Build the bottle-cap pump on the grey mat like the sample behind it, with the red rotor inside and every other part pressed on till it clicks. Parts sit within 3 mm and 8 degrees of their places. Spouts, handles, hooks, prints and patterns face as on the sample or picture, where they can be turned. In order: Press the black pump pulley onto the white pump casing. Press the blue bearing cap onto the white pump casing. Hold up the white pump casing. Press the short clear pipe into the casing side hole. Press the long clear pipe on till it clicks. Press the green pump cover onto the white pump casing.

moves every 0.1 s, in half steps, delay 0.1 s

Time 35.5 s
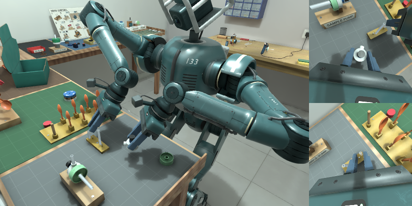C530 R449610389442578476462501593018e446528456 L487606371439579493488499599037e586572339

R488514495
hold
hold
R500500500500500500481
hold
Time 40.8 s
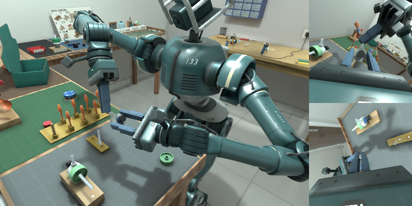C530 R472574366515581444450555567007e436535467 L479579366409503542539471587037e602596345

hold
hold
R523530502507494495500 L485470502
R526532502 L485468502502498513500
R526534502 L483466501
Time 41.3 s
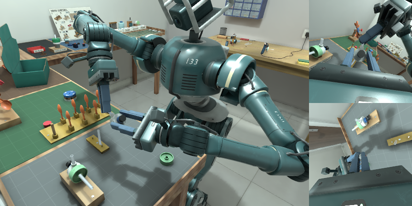C530 R472574367515581444450555567007e436535467 L479579366409503542539471587037e602596345

R526536502508494497500 L483466501
L482466502503496511500
L485468502
R524534503507496498500 L487470502
R523530502 L487474502502498510500
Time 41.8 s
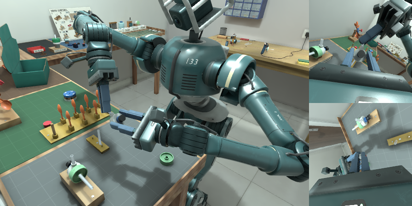C530 R472574367516581444450556567007e436535467 L479579366409503542539471587037e602596345

R520528502
hold
hold
R511516499503498500500 L493488502500500503500
R501504499500500500500 L499500501499502499500
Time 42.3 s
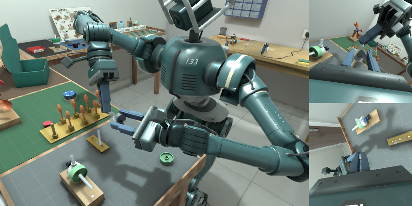C530 R472574367515581444450555567007e436535467 L479579366409502542539471587037e602596345

R499498499 L500502500
R496496499
L501502501499500499500
hold
hold
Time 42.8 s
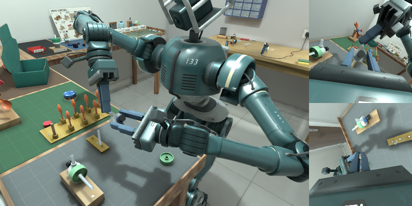C530 R472574366515581444451555567007e436535467 L479579366409503541539472588037e602596345

hold
R499500499500500500513
R500500500
R500500500
hold
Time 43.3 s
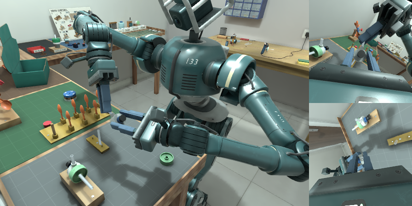C530 R472574366516581444451556567020e436535467 L479579366409504542539472588037e602596345

hold
R497482516500498503500
R490468532499496507500
R485484538498490514500
R485516532498482523500
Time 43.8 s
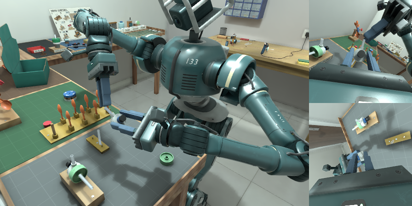C530 R470570372513582444445553565020e435533471 L479579366409504542539472588037e602596345

R484540526499478528500
R486546522497478530500 L498500496
R486550522497478530500 L498500479
R487550520497478530500 L497500459
R487550520497478530500 L497500444
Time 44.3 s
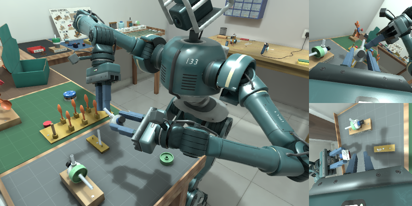C530 R467582378502583444422536551020e432536476 L479579362409504542539472588037e601597345

R487548520497478530500e495502514 L496500439
R484550521497478530500 L496500448
R484548521497478530500 L497500459
R487548520497478530500 L498500479
R488546519496478529500
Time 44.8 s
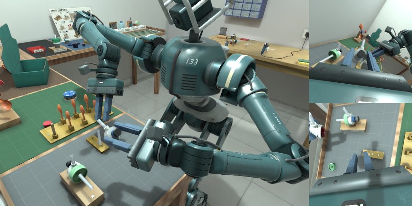C530 R463595383491580441406513532020e431537479 L478579350409504542540472587037e597598345

R491536516498482523500
R492526512499488516500
R496516507499494510500
R497508503500496506500
R499502501500498503500
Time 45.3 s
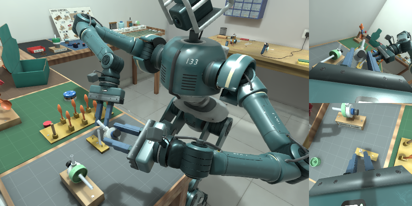C530 R461601386486578439403500522020e429539480 L478579350409504542539472588037e598598345

hold
hold
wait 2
R497512489
R493524481e502506480
R495530479
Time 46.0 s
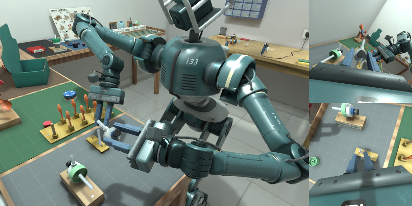C530 R461603384486578439403500522020e429540478 L478579350409504542539472588037e598598345

R495524482
R495520485
R496518486
hold
R500504497
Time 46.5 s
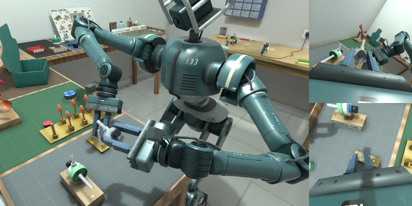C530 R459608380486578439402500522020e429543474 L478579350409504542539472588037e598598345

hold
R500500500499500499480
hold
hold
hold
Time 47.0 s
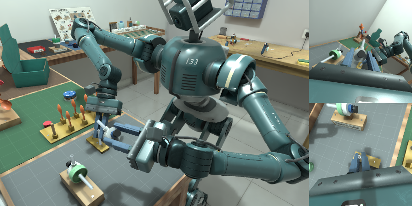C530 R459608380486578438403501522007e429543474 L478579350409504542539472588037e598598345

hold
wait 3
R500480500
R503462500
R525458496500496500500
R552468490500490500500e520472478
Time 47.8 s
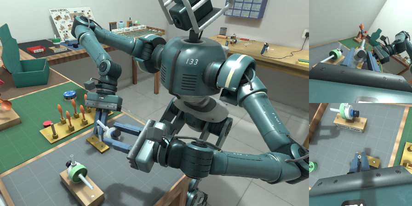C530 R461602380487577438402501521007e430540475 L478579350409504542539472588037e598598345

R581484485501486501500
R600494482500482500500
R608502482500480500500
R608504482500480500500e536492436
R607504481500482500500e543490434
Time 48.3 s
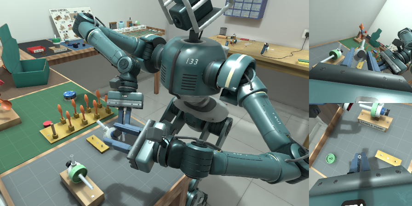C530 R486601375496578437400500506007e438536460 L478579350409504542539472588037e598598345

R605506482499482499500e546492437
R602508482499480499500e548498438
R597510482500482500500
R576510488500486500500
R553506492500490500500
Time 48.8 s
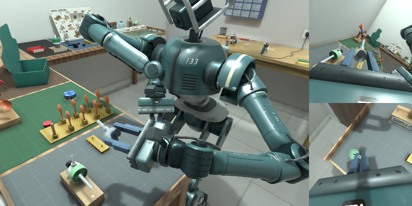C530 R512603370506578437400500491007e450536445 L478579350409504542539472588037e598598345

R528504496499494499500 L500500500
R515502498
R507500498500498500500
hold
hold
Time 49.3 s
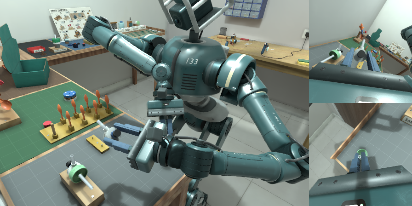C530 R516603369508578437401500487007e452536442 L478579350409504542539472588037e598598345

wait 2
R501508487
R502516474
R503518476
R501514484
R500512492
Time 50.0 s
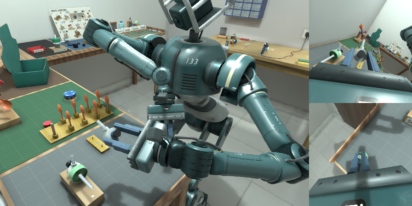C530 R516606365508578437401500487007e454539439 L478579350409504542539472588037e598598345

R500512497
R500512500
R500510500
R500506500
R500506500
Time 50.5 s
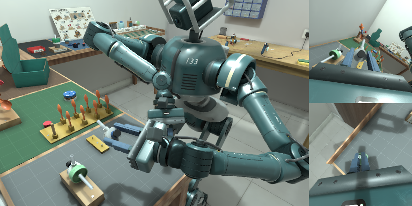C530 R516608364508577437401500487007e454540438 L478579350409504542539472588037e598598345

hold
hold
R499514501503500500500e504500498
R499522504506500500500
R499530504507500501500
R499536507509500502500
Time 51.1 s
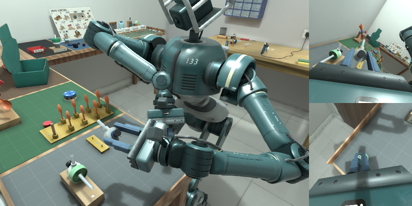C530 R516609364508577437401500487007e454540439 L478579350409504542539472588037e598598345

hold
hold
hold
R497540506511502499500
R498544509513502501500
R498548509
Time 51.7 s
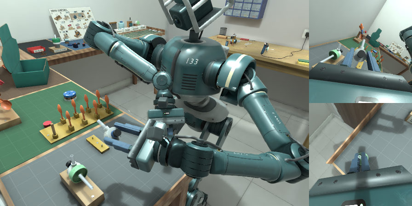C530 R516609364508577437401500488007e454540438 L478579350409504542539472588037e598598345

R498550509
hold
hold
R499540507511500502500
R497534506510500501500
R497532506
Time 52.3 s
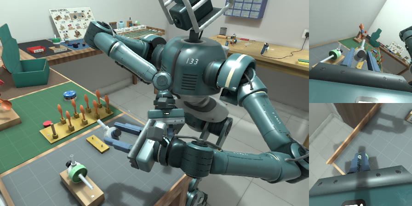C530 R516609364507577437401500488007e454540438 L478579350409504542539472588037e598598345

hold
hold
R500516503504500501500 L503498497511494497500
R499502501501500499500 L507494498522488490500
R496484502501502496500 L510492501529484489500
R493466502504506490500e491484516 L511490502529480489500
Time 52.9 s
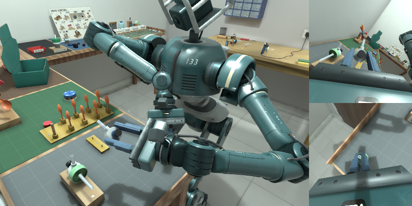C530 R516609365508578437401501488007e453540439 L479578350407504537533462586037e602595345

R486464504506512481500 L513492501529480489500
R479476505510516474500 L513492501531482487500
R473484506511518470500 L511494502531482487500
R473486506511520467500 L513494501531480487500
R475486507511520467500 L513494501531480487500e527432500
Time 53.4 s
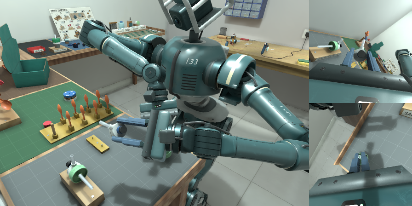C530 R511602366517579441402521501007e445542446 L482576350403506522513437576037e610584345

R476486505511520467500 L513494501531482487500
R478486504510518471500 L511494499526484489500
R480490504507514477500 L510496498522486490500
R483490504507512480500 L508496500521486492500e510442507
R486490504507512480500 L510498501521486492500
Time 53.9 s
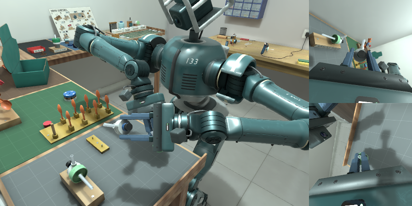C530 R505598367529578444413545518007e438547452 L485574350401511509497420560037e615567346

R485490502507514480500 L510498501521488492500e509484505
R483490504507514480500 L508498500521486492500e506504503
R480488504509514475500 L510496501524484492500
R478486504510518471500 L513494501528482490500
R475484504510520468500 L514494499531480490500
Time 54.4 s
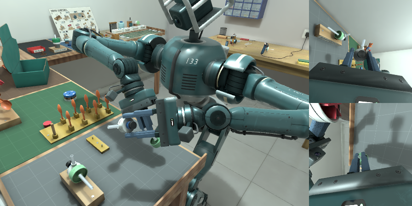C530 R501595368538575446427560532007e433551457 L488573351402518500484411542037e617567347

R475484504511520467500 L514494502532480489500
R475482504511520467500 L511494502526484489500
R473484506513520468500 L509496502521488492500
R473482506513520468500 L507498501513492495500
R473484503511518467500 L504500501508496497500
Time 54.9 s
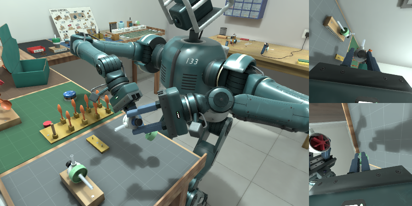C530 R494591370549568445455574550007e428557465 L491572351404527491471406517037e617566347

R473482503511520467500
R473482503511520467500
R473480503511520467500
R473482503511520467500
R475482501511520467500
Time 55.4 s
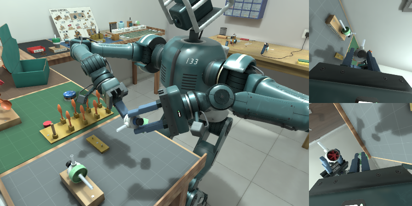C530 R487586371558557441488577563007e425563472 L491572351405529491470406515037e617566347

R477482498513520468500
R479482497513520468500
R480482495510520468500
R481482494510520468500
R484482491511520467500
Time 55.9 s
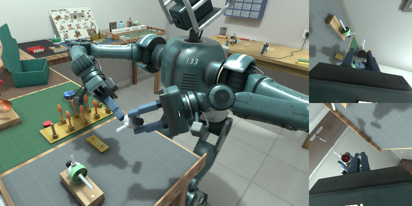C530 R481581370562545435522569569007e423566476 L491572351405529491470406515037e617566347

R485482489511520467500
R487482488511520467500
R489482485513520468500
R492482482513520468500
R494484483509516473500
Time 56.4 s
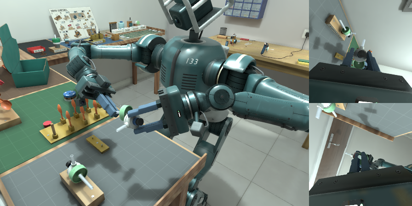C530 R477576367561534428553550569007e423566478 L491572351405529491470406515037e617566347

R495488487506514478500
R497492492505510486500
R500494494502506491500
hold
hold
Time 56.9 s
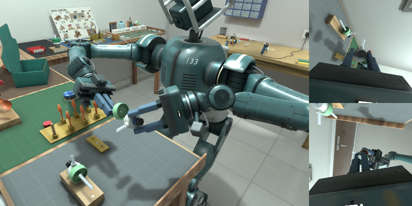C530 R476573364559527424566538565007e423566478 L491572351405529491470406515037e617566347

hold
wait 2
R507518495503502500500
R514532491504504501500
R518528489503504500500
R515512489
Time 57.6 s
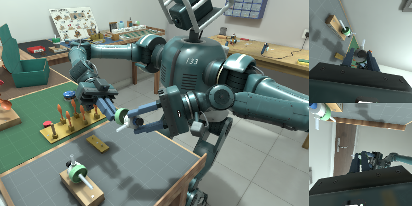C530 R479578363557529423567537564007e423565476 L491572351405529491470406515037e617566347

R515502489
R514496491
R512494489
R511494491
R508498494
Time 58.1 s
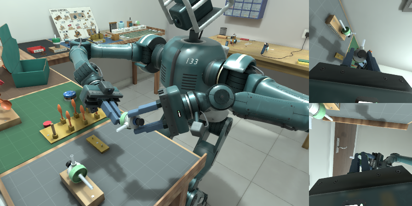C530 R482578360557529423568537564007e424563473 L491572351405529491470406515037e617566347

L499500501500500500500
hold
hold
R507496498 L493504510501502499500
R511494497497498500500 L488506516501504499500
R518490495496498499500 L486508522503508500500
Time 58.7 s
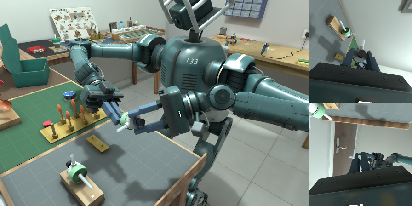C530 R482577360557529423568537564007e424563473 L491571351405529490470406515037e617566347

R524488492 L484512526
L484512526
R524488489496496499500
hold
hold
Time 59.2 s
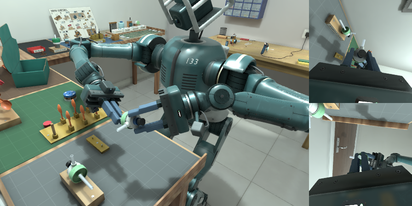C530 R482577360557528423568537564007e424563473 L491572352405528490471405514037e617567347

hold
R511494494499498499500 L492506512501506499500
R501500499500500500500 L499502501499502499500
R496502499 L497500497499500499500
R493504502501500501500 L499500499
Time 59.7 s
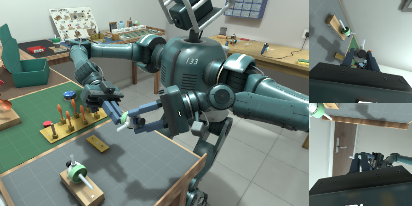C530 R482577360557528423568537564007e424563473 L491572351405528490471406515037e617567347

hold
hold
hold
R500502500 L503500497500500500521
R500500500
R500500500
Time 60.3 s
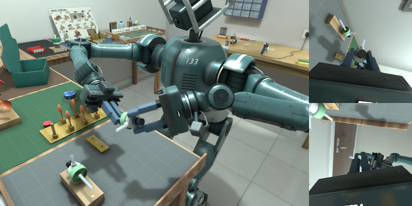C530 R482578360557529423568537564007e424563473 L491572351405528491471406515042e617567347

hold
hold
hold
L526492504
R501504501 L554482506
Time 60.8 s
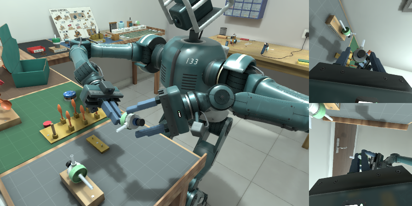C530 R482578360557529423567537564007e424563473 L492572351405529491470406515058e619567348

R502520504510500504500 L570478504
R499540510522500506500 L571478496
R498554514530500508500 L574476475
R498562517533500511500 L576474458
R498564517535500512500 L567478456
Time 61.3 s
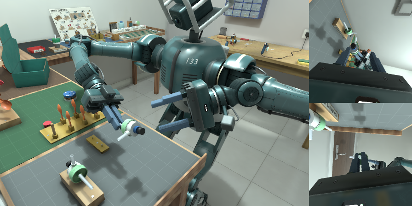C530 R482586363555544429566529569007e426557471 L510566349405528490470406515058e636569360

R497564519535500512500 L549484466
R495564520535500512500 L526492483
R495562520535500512500 L508496494
R495558517533502511500
R497552516529502510500
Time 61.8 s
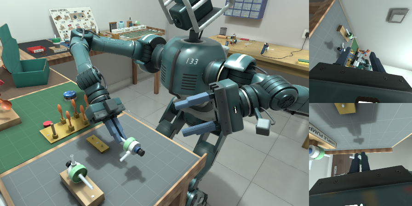C530 R481603367549569447564513576007e430550465 L519563343405528490471406515058e641570364

R498548511519500506500
R499542507509498502500
R500532503504500501500
R500520500
R501508499500500500500
